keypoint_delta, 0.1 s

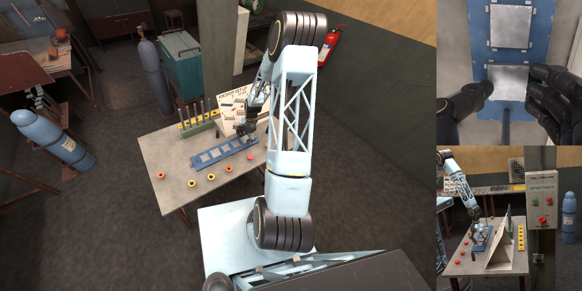R 189 878 691, 0 100 0, -47 0 88, 45, tips 0 -34 175, 30 35 178, 0 35 178, -30 35 178. Camera 929, 0 82 58, 100 0 0

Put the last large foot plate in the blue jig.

R502490501511500479489500521t500487501i500509500m500511501r500510501
